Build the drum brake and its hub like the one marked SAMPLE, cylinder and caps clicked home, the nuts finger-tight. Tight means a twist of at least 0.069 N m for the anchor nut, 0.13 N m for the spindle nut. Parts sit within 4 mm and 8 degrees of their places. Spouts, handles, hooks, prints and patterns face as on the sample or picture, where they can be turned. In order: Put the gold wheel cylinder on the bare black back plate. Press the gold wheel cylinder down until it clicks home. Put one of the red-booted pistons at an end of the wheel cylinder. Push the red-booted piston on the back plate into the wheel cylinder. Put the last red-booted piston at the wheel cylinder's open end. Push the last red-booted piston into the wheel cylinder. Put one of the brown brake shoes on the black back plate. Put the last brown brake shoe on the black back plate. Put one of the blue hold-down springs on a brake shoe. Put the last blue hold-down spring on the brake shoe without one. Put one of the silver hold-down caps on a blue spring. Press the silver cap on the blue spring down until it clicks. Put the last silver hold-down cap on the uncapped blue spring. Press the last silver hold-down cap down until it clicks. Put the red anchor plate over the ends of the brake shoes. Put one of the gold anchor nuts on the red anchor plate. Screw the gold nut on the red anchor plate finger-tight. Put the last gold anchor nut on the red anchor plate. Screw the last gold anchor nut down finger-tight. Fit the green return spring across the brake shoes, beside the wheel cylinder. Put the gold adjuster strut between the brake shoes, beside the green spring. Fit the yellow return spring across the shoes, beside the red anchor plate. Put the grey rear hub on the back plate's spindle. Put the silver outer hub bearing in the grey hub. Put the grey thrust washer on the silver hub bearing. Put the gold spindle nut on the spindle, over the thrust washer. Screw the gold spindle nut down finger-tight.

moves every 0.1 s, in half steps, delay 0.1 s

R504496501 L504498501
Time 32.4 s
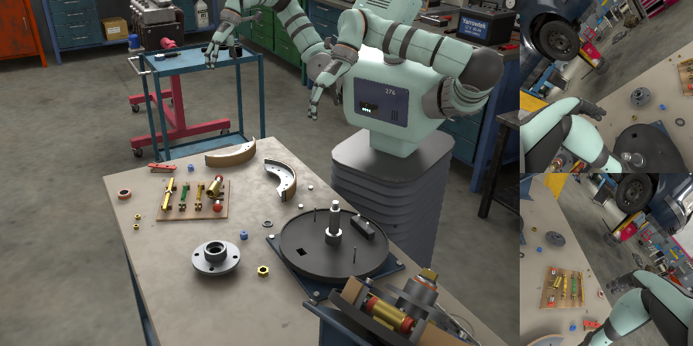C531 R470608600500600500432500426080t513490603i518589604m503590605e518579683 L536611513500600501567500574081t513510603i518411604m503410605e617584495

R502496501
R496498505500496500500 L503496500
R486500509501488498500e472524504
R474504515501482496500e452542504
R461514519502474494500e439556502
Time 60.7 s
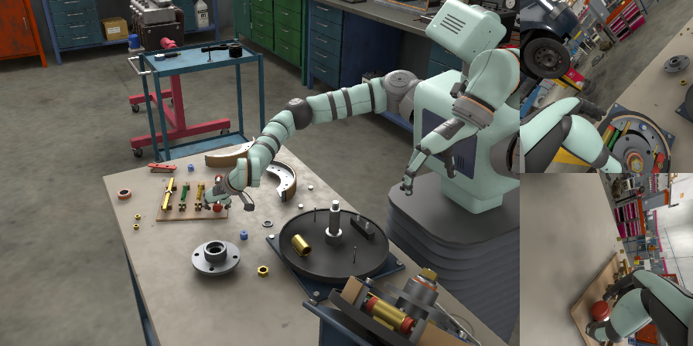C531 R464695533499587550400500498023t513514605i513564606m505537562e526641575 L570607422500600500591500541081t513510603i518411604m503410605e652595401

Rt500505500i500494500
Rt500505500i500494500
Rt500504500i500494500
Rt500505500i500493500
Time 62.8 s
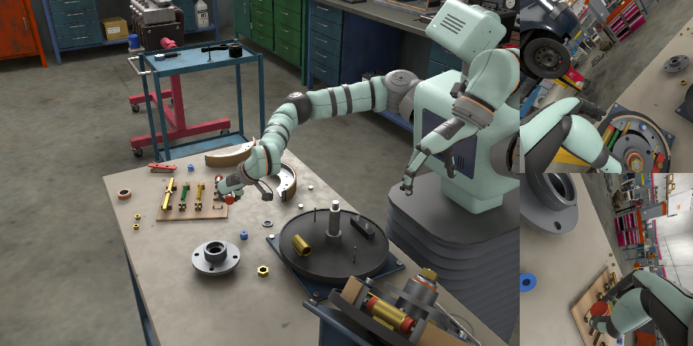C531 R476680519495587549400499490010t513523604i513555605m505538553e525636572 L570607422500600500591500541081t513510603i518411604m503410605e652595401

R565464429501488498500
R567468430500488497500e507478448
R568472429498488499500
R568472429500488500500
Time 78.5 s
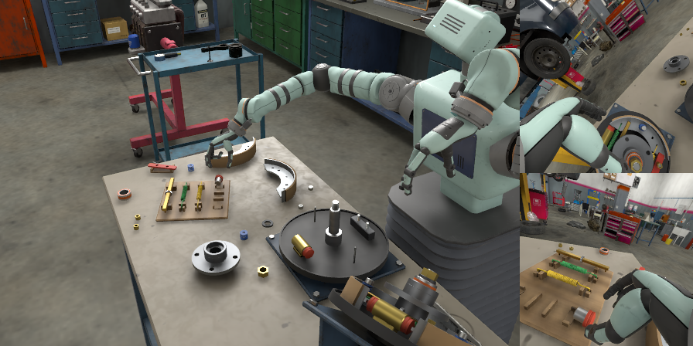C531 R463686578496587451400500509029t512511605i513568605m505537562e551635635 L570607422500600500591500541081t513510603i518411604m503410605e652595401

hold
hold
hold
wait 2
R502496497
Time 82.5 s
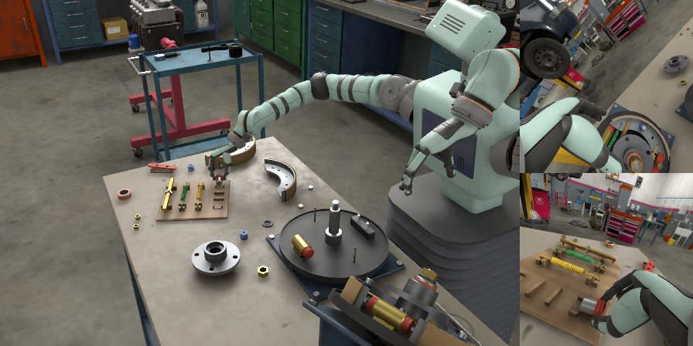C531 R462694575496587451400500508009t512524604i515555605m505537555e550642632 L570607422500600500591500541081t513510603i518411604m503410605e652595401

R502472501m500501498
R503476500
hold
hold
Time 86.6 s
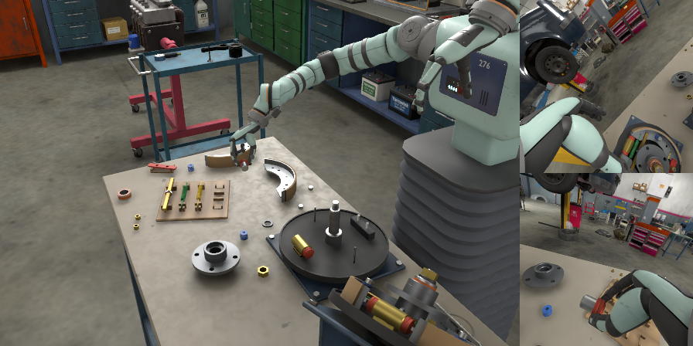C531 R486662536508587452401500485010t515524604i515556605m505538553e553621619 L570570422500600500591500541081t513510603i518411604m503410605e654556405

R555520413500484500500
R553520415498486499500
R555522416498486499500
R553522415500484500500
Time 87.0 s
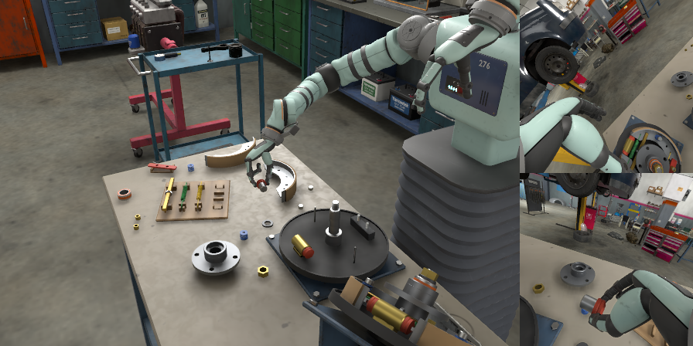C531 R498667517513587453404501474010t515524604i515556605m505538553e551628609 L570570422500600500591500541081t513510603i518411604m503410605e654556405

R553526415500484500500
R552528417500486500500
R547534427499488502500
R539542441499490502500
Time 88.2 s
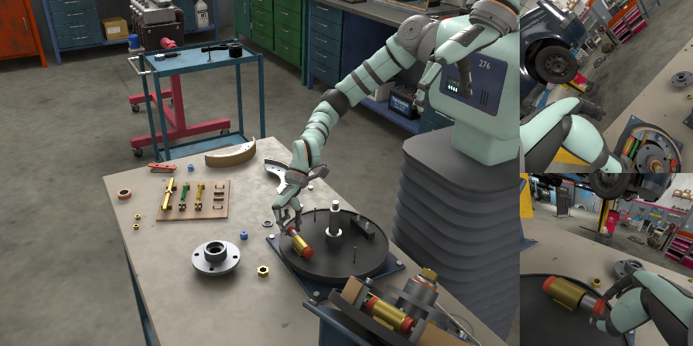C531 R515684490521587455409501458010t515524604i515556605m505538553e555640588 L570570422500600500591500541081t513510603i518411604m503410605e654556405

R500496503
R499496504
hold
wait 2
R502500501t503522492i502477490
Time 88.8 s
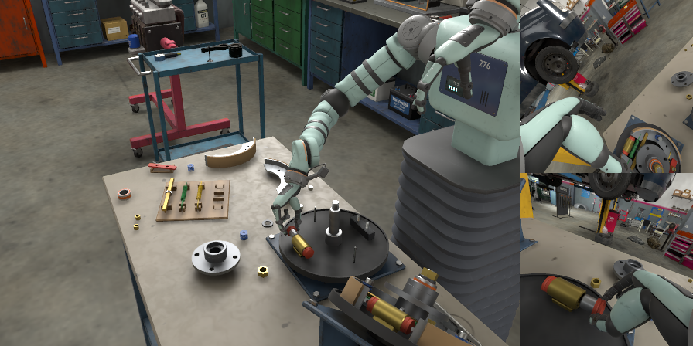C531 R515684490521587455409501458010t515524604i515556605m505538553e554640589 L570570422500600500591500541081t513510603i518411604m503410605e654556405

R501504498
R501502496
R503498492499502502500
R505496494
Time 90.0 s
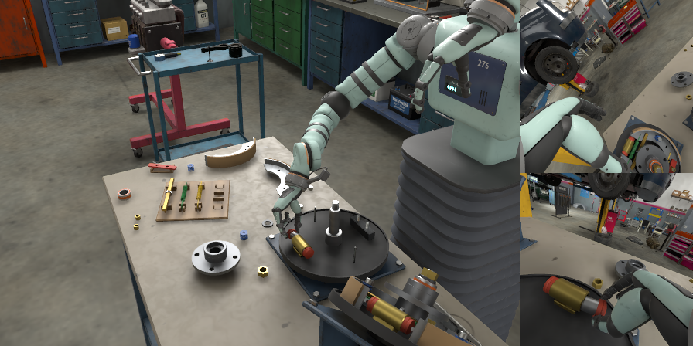C531 R515685489521587455409500459009t512524604i518555605m505538553e555641587 L569569423500600500591500541081t513510603i518411604m503410605e654556405

Rt509522492i498475489
R508494496
Rt510523491i500476489
Rt504518494i503485495
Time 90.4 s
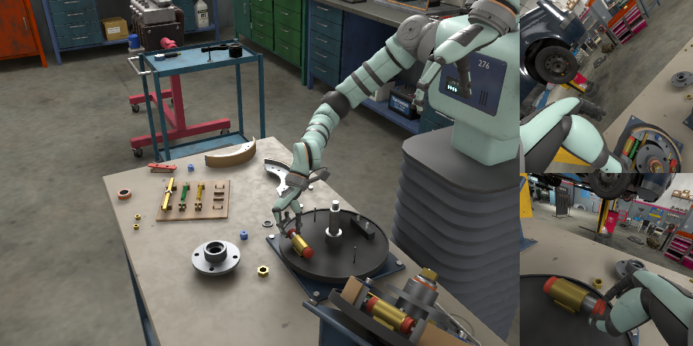C531 R515685488521587455409500459010t517523605i513554605m505538553e555641587 L570570422500600500591500541081t513510603i518411604m503410605e654556405

Rt499507498i501496499
Rt496500500i501502501
Rt496500500i500503500
Rt498499500
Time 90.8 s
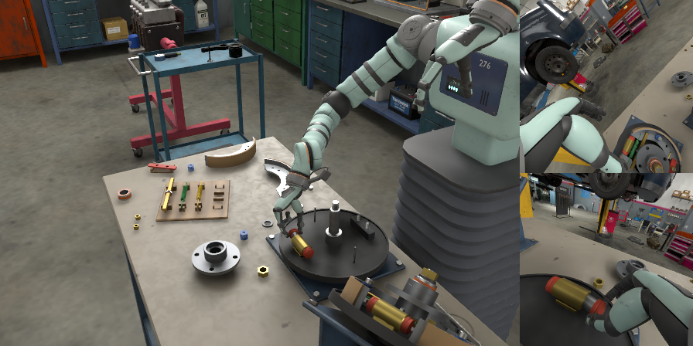C531 R516685488521587455409500459012t518521605i513555605m505538553e555641587 L570570422500600500591500541081t513510603i518411604m503410605e654556405

Rt499499500i500502500
Rt499495499i500505500m500500502
Rt498496499m500499505
Rt498498500i500503500m500500505
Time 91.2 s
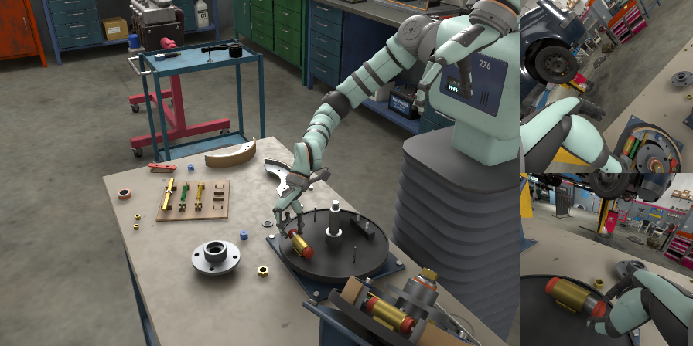C531 R515685488521587455409500459016t516519605i513558605m505538553e555641586 L570570422500600500591500541081t513510603i518411604m503410605e654556404

Rt498500500m500500505
R502496504m500500505
R498496513
R494496521t499500500
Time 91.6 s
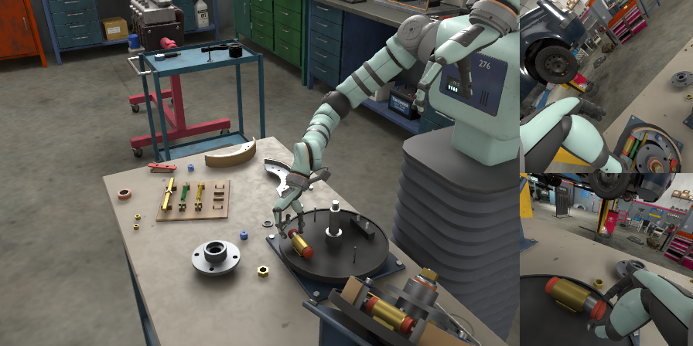C531 R515685488521587455409500459020t514517604i513561605m505537560e555641587 L570570422500600500591500541081t513510603i518411604m503410605e654556405

R502496527m500500501
R516498529
R519498524
R518496513
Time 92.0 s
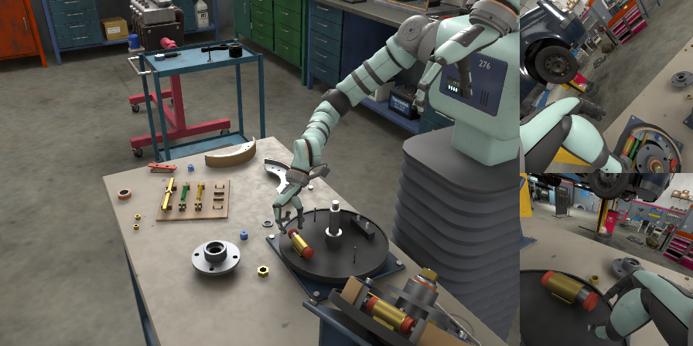C531 R516685493520587455409500459020t513516604i513561605m505537562e556641592 L570570422500600500591500541081t513510603i518411604m503410605e654556405

R511496506
hold
hold
hold
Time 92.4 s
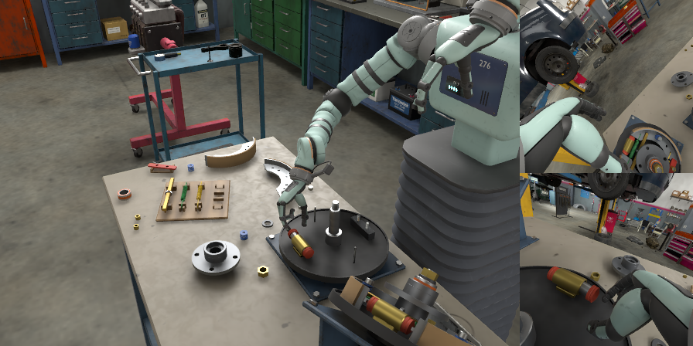C531 R518685495520587455409500459020t513516604i513561605m505537562e557642594 L570570422500600500591500541081t513510603i518411604m503410605e654556405

hold
hold
R502498504
hold
hold
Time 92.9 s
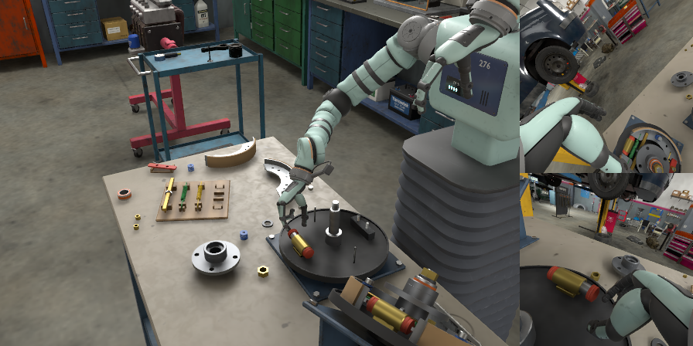C531 R518685495521587455409500459020t513516604i513561605m505537562e557642594 L570570422500600500591500541081t513510603i518411604m503410605e654556405

hold
R504496501
R506496499
R507494498
R508494496
R506496495
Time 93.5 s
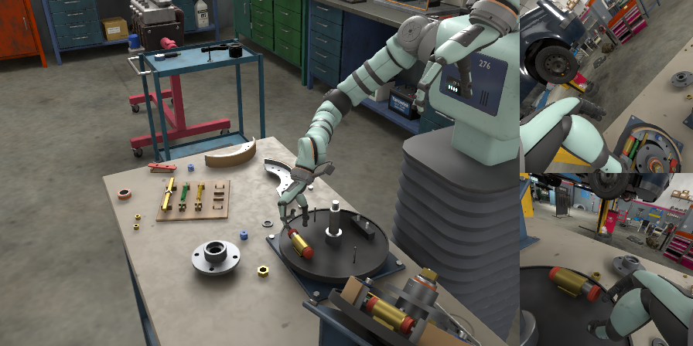C531 R519684494521587455409500459020t513516604i513561605m505537562e557642594 L570570422500600500591500541081t513510603i518411604m503410605e654556405

R505496494
R503496492
R503496490
R504496488
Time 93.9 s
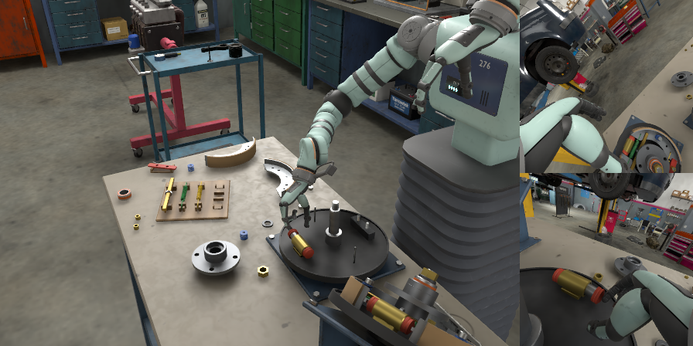C531 R520684493521587455409500459020t513516604i513561605m505537562e557642592 L570570422500600500591500541081t513510603i518411604m503410605e654556405

R507496488i501501501
R509494484i501501501
R512494484
R513494482i502498500
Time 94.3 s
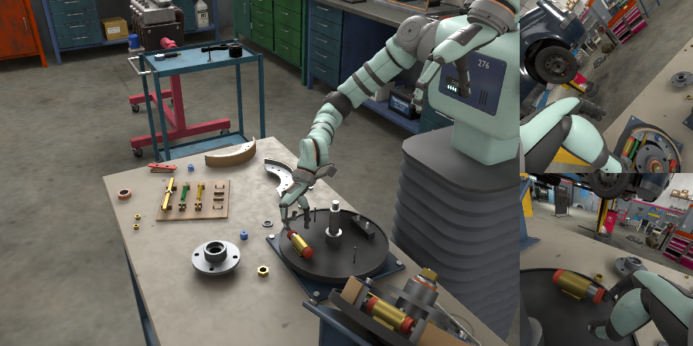C531 R520684492520587455408501460021t513516604i511564606m505537562e558643591 L569569423500600500591500541081t513510603i518411604m503410605e653556405

R514494481
R516494479i503495500
R516494475i503494500
R518494473
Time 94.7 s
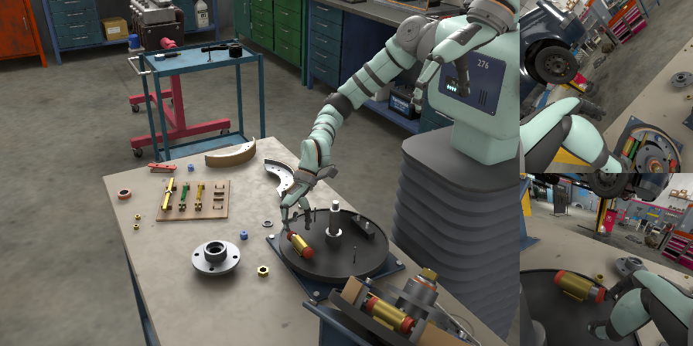C531 R520684491520587456408501461022t513516604i511566606m505537562e558643589 L569569423500600500591500541081t513510603i518411604m503410605e654556405

R520494470i504493499
R518494469i504493499
R516494475
R519494474
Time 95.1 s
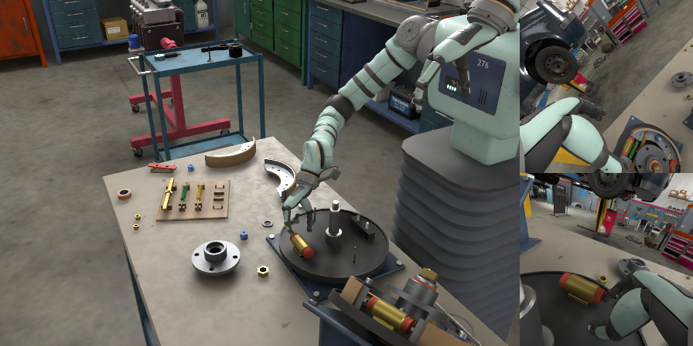C531 R521684489519588456408500461020t513516604i512562605m505537562e558644587 L570569423500600500591500541081t513510603i518411604m503410605e654556404

R520494470i504495500
R522494467
R525494464
R506496492502500501500
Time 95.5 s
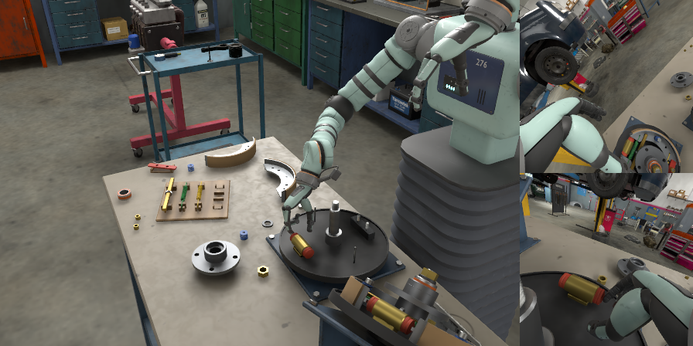C531 R521684489519588456408500462020t513516604i512562605m505537562e559644586 L569569424501600500591500541081t513510603i518411604m503410605e654556404

Ri505495501
Ri504495500
hold
Ri504497500
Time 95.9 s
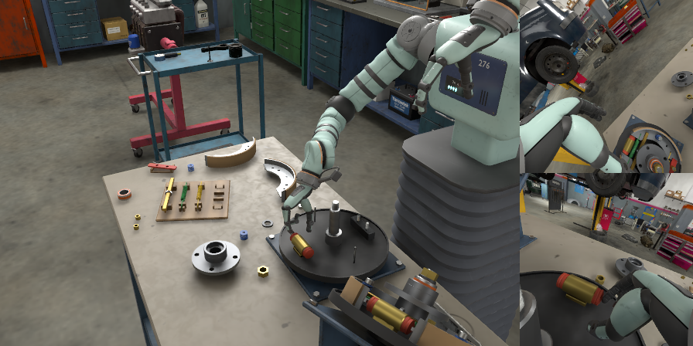C531 R521684489517589458407500464019t513516604i513560605m505537562e559644587 L570570422500600500591500542081t513510603i518411604m503410605e654556404

hold
R508496489
R506492499i503498500
R503486510
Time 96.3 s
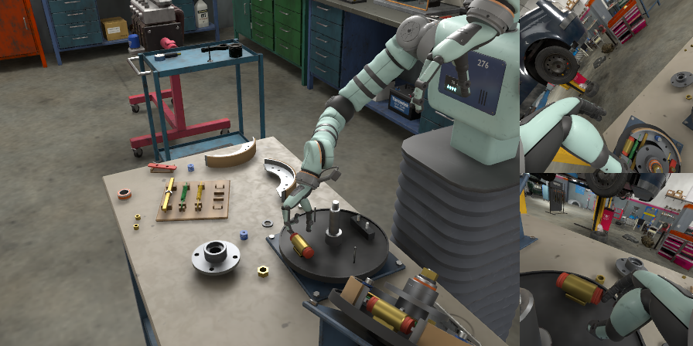C531 R520684489517589457407500463019t513516604i514560605m505537562e559644587 L569569423500600500591500541081t513510603i518411604m503410605e654556405

R500474510i502498500
R501468506i499500500
R499476504i498502500
Ri497503500
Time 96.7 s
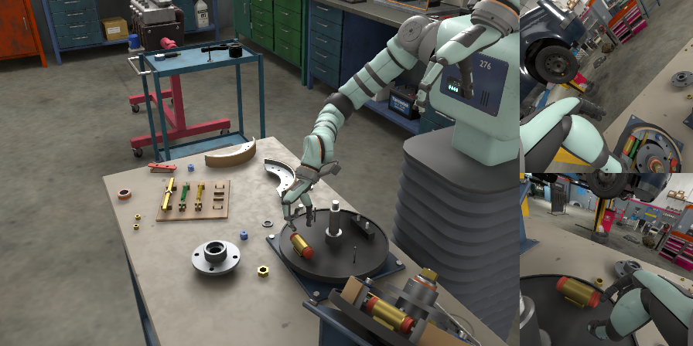C531 R521680490518588457408500462018t513516604i516559605m505537562e558643589 L570570421500600500591500541081t513510603i518411604m503410605e654556404

hold
hold
hold
Rt500498501i500504501m500500503
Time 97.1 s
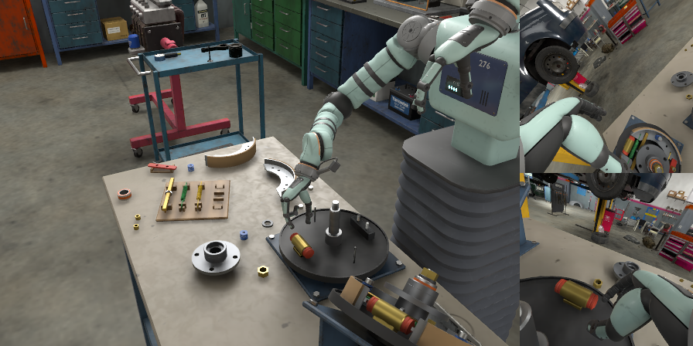C531 R520679490518588457408500462020t513516604i513561605m505537562e557643590 L570570422500600500591500541081t513510603i518411604m503410605e654556405

Rt500490501i501512501m499503517
Rt500481500i504520500m499517534
Rt500477499i505519499m500545538
Rt500482498i505516498m501545524
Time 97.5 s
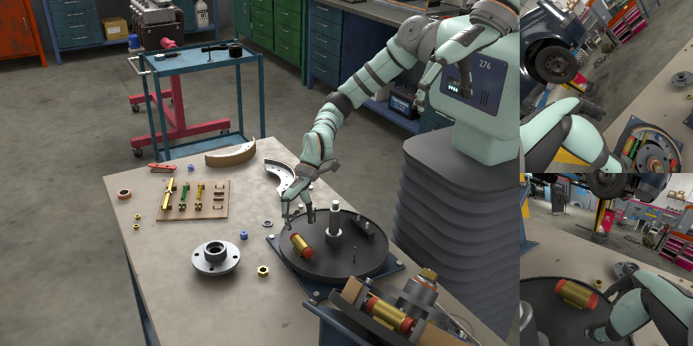C531 R520679490518588457408500462036t513507605i514574607m504540581e557643590 L570570422500600500591500541081t513510603i518411604m503410605e654556405

Rm501532507
Rm501517500
Ri501501500m500508500
Rt500502501i501498501m500496500
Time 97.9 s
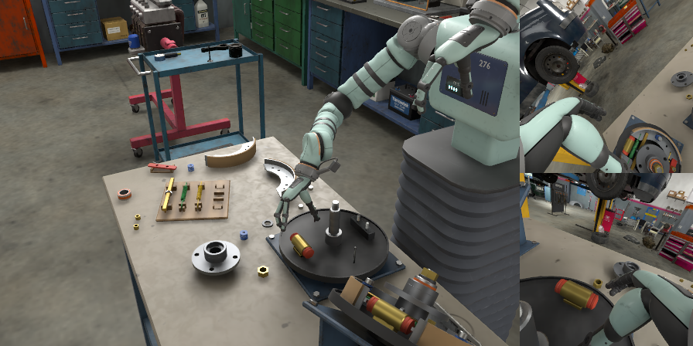C531 R520679490518588457408500462080t513490603i519588605m505586605e557643590 L570570422500600500591500541081t513510603i518411604m503410605e654556405

R501484508t500504501i501495501m500495500
R501470518502500501500t500504501i500495501m500495500
R501464543506502502500t500505501i500497500m500496500
R499464569510504503500i500501499
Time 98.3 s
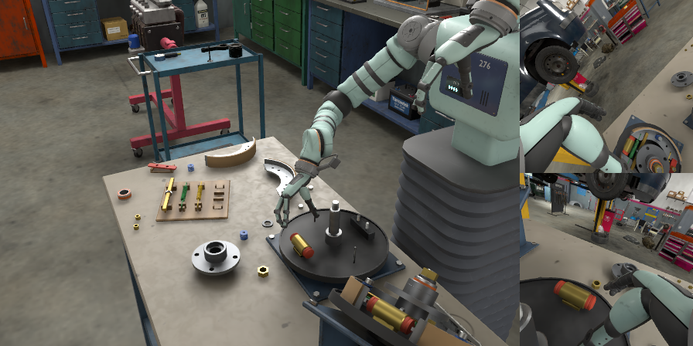C531 R520676492518589457408500462077t513492604i520582607m505584605e557642591 L570570422500600500591500541081t513510603i518411604m503410605e654556405

R497470588514504505500t500503500i500503498
R499480599515504506500t500503500i500503498
R499488602515504506500i500503498e505470576
R497494600516504505500t500501499i500504498e508466576
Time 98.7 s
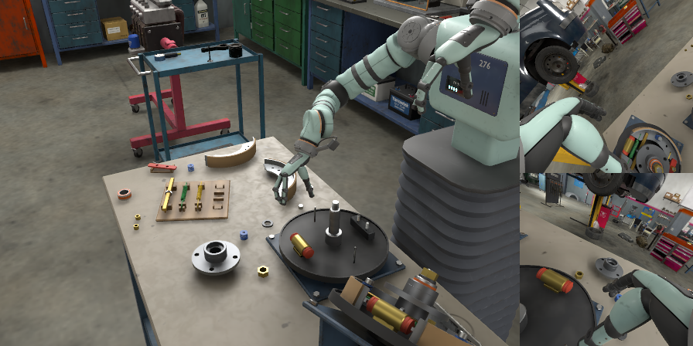C531 R519671510513593465406500465069t513498605i520579607m505580605e557638605 L570570422500600500591500541081t513510603i518411604m503410605e654556405

R497498600516506505500t500508501i500503499m500495500e515466571
R497500600516506505500t500501500i501507498m500499500
R497504600516504505500t500499500i501503498m500501500
R497506600516504505500i501503498
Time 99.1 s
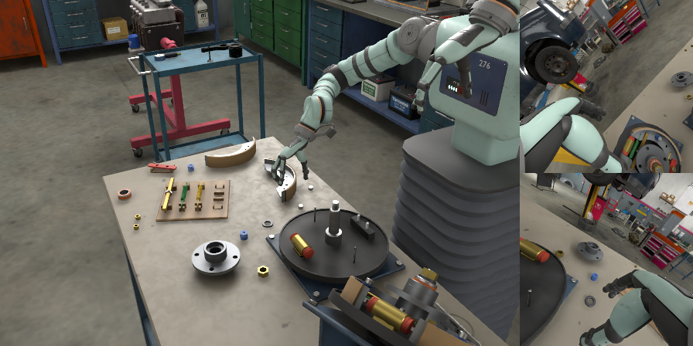C531 R518670532508597476405500469064t513502605i519580607m505578605e560630622 L570570422500600500591500541081t513510603i518411604m503410605e654556405

R497508600516506505500i500502499
R499512599519506504500i500503498
R498516596518504503500i500503498
R497520595516504505500t500504500i500505499m500498500
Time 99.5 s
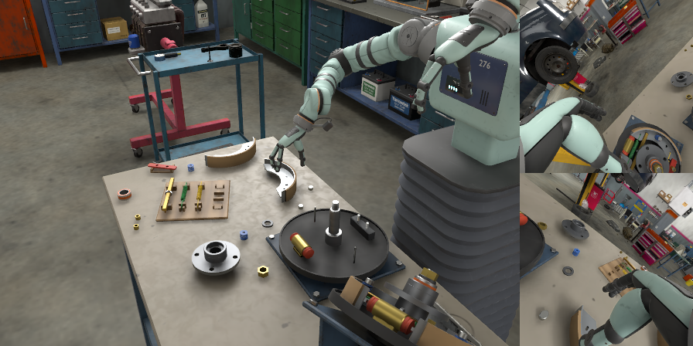C531 R517673554503599488404500472067t513499605i520579607m505580605e566621635 L570570422500600500591500541081t513510603i518411604m503410605e654556405

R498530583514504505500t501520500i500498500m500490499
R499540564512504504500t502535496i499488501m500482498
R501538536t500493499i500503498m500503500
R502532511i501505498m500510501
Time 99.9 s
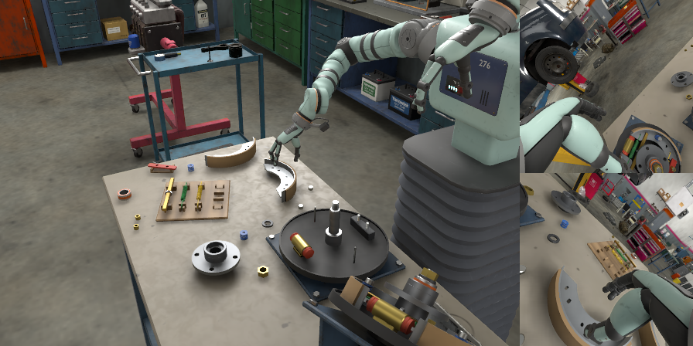C531 R516680573500600498403500475043t513517605i519576607m505570604e573616643 L570569422500600500591500541081t513510603i518411604m503410605e653556404

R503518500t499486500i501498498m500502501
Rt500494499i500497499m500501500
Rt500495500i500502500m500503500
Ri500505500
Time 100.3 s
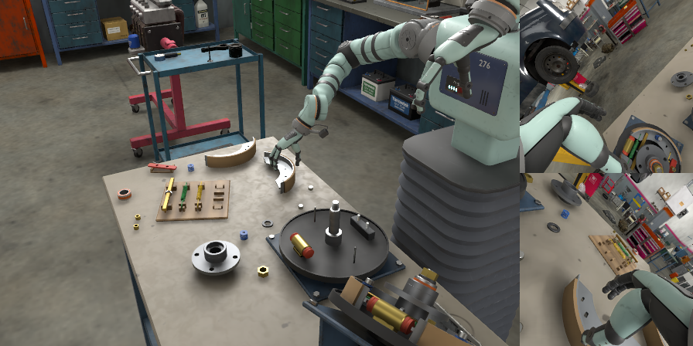C531 R516685574500600499403500475057t513504605i520575605m505574606e574619643 L570570422500600500591500541081t513510603i518411604m503410605e653556405

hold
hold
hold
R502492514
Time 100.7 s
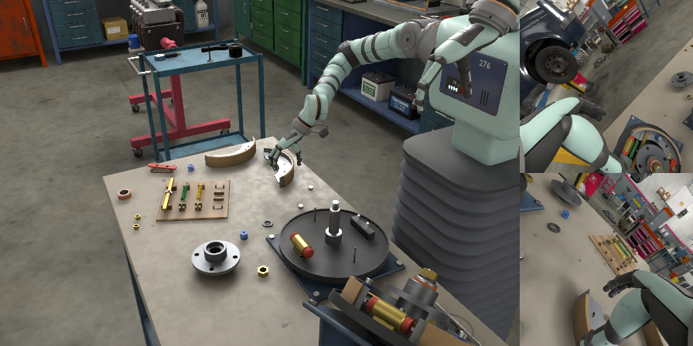C531 R516685574500600499403500475068t513499605i520580606m505579606e574619643 L570569422500600500591500541081t513510603i518411604m503410605e653556405

R502486531
R501478548501502498500
R501476566
R502486571502502501500
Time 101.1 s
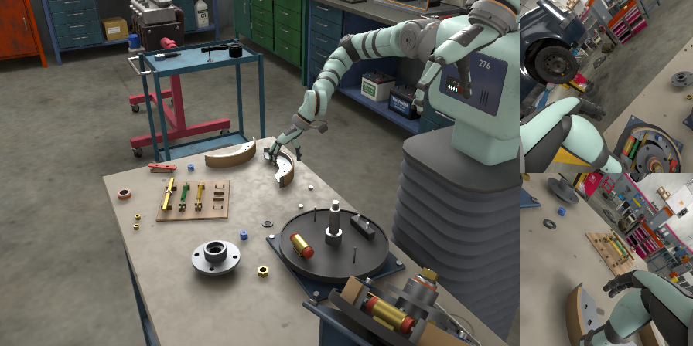C531 R516682580500600500403500476068t513498605i520580606m505579606e576613646 L570570422500600500591500541081t513510603i518411604m503410605e653556405

R503500567502502501500
R503512542e508478509
R502518517
R500512503
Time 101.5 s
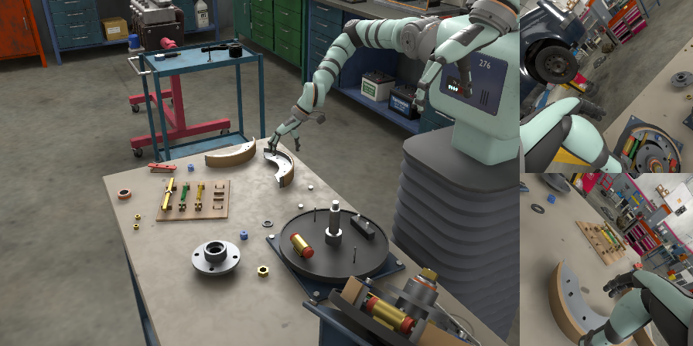C531 R517682593500600500403500477068t513498605i520580606m505579606e579603651 L570569422500600500591500541081t513510603i518411604m503410605e653556405

hold
hold
hold
hold
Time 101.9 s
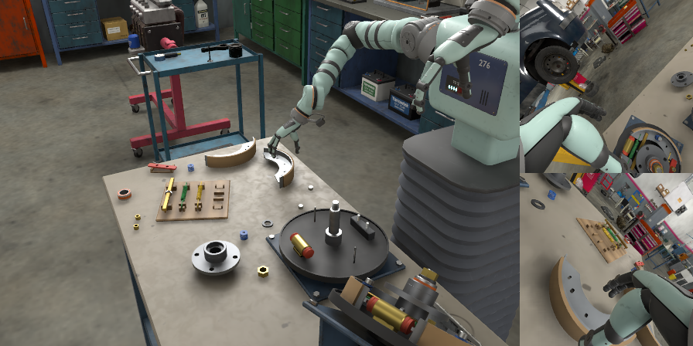C531 R516684594500600500403500477068t513498605i520580606m505579606e579604650 L570570422500600500591500541081t513510603i518411604m503410605e653556404

hold
R502514501
R502528501
R502534501
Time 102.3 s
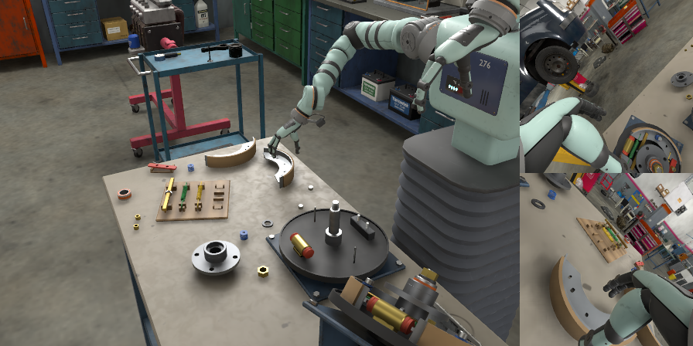C531 R517686594500600500403500477068t513498605i520580606m505579606e579606650 L570569422500600500591500541081t513510603i518411604m503410605e653556404

R503536502
R503532502
R503524500
R503512500
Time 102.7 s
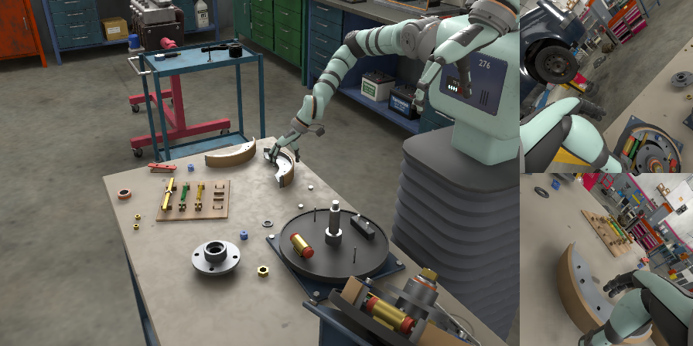C531 R517694594500600500403501477068t513498605i520580606m505579606e581613649 L570570422500600500591500541081t513510603i518411604m503410605e653556404

R503502500
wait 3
Rt500502500i500498500m500498500
Rt500504500i500496500m500496500
Rt500504500i500496500m500495500
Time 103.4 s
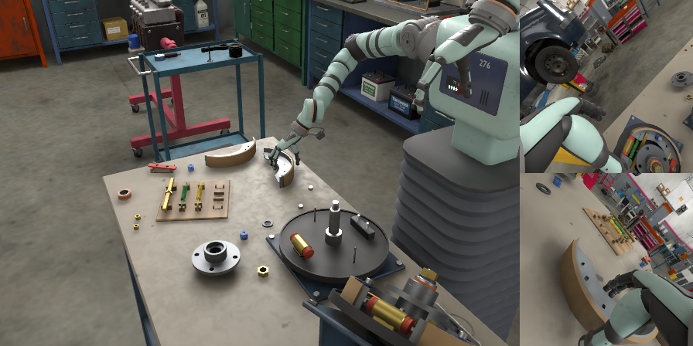C531 R517696594500600500403500477067t513499605i520579606m505579606e581614648 L570570422500600500591500541081t513510603i518411604m503410605e653556404

Rt500504500i500496500m500495500
Rt500504500i500496500m500495500
Rt500504500i500496500m500495500
Rt500504500i500496500m500495500
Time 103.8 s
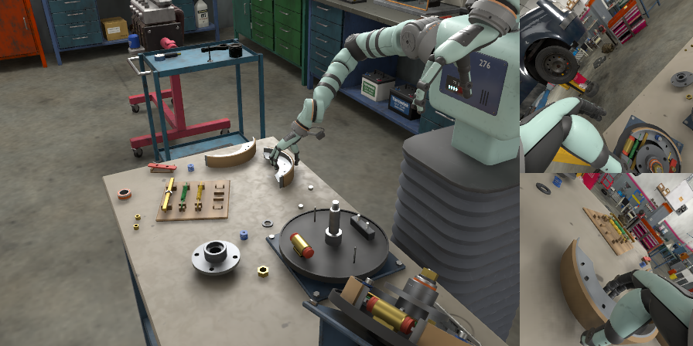C531 R517696594500600500403500477057t513504605i520574605m505573606e581614648 L570570422500600500591500541081t513510603i518411604m503410605e653556404

Rt500504500i500496500m500495500
Ri500496500m500500499
Rt500504500i500495500
Ri500499500
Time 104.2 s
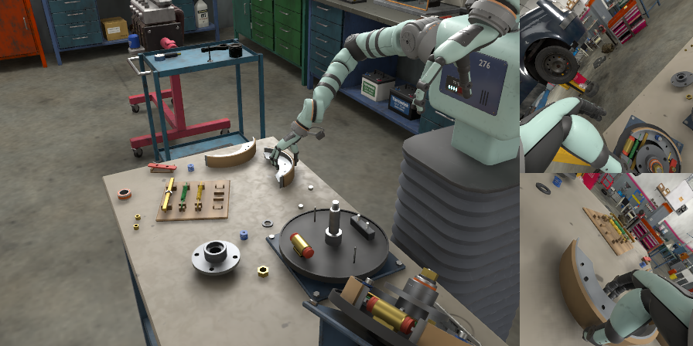C531 R517696594500600500403500477048t513508605i520569606m505570605e581614648 L570570422500600500591500541081t513510603i518411604m503410605e653556405

Ri500498500m500497500
Rt500510499i500495499m500493499
Rt501517498i499490499m500490499
Rt501518497
Rt501520497i499489499m500489498
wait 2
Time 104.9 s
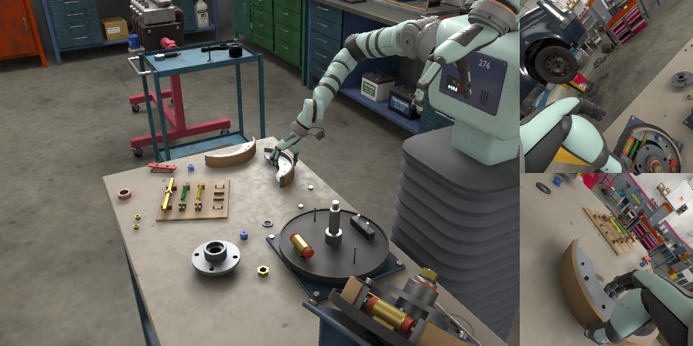C531 R517696594501600500403501477044t513511605i520567605m506568605e581614648 L570570422500600500591500541081t513510603i518411604m503410605e653556405

hold
hold
R503494500
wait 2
R501476498
R502456497
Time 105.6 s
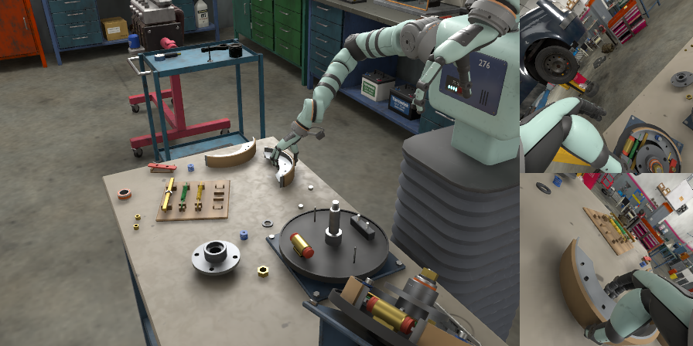C531 R517696594501600500403501477044t513511605i520567605m506567605e581614648 L570570422500600500591500541081t513510603i518411604m503410605e653556404

R506442482500490500500
R508434466500480500500
R510444450500472500500
R513462440500466500500
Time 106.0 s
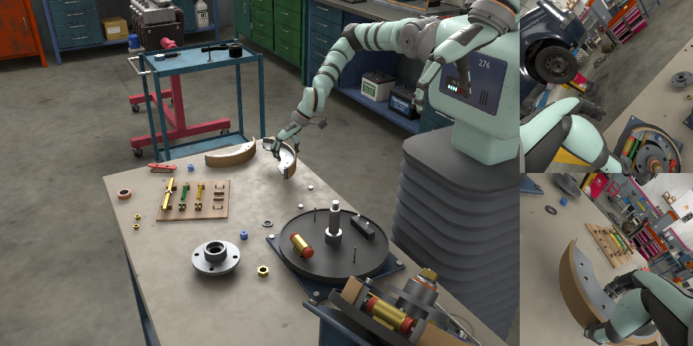C531 R518684589500600501406501467043t513510605i520567605m506566605e579606650 L570569422500600500591500541081t513510603i518411604m503410605e653556404

R512472437500462500500
R513474435500462500500t502520497m499491498
R513476435500462500500
R513478435498462499500
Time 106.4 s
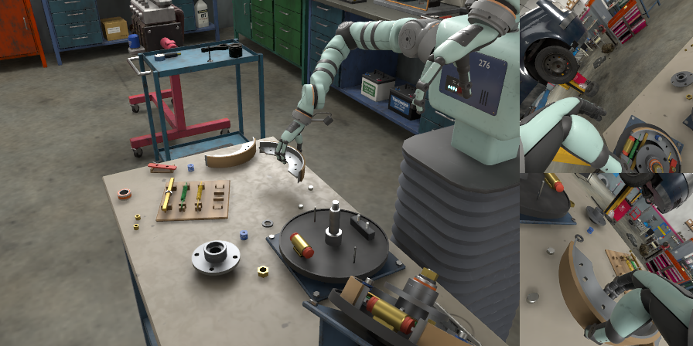C531 R520679575500600501419501442043t513510605i520567605m506566605e573604647 L570570422500600500591500541081t513510603i518411604m503410605e653556404

R512478437497464500500
R512478437499464502500
R515480436500462500500
R514480438500462500500
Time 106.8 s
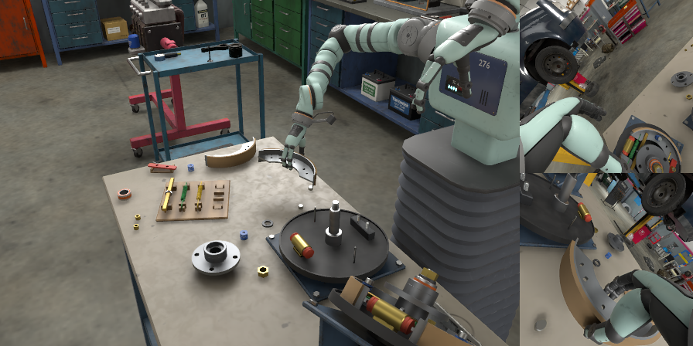C531 R522676561500600501438501421043t513510605i520567605m505566605e566605642 L570569422500600500591500541081t513510603i518411604m503410605e654556405

R512480437498464499500
R512480437498464499500
R512482437500462500500
R512482437500462500500
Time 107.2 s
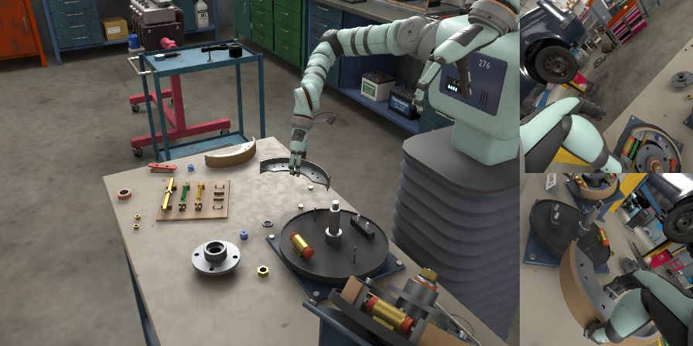C531 R525673547500600501463501407043t513510605i520567605m505566605e559607635 L570570422500600500591500541081t513510603i518411604m503410605e654556405

R513482435498464499500
R515484436500464500500
R514486438500462500500
R512484437497464500500
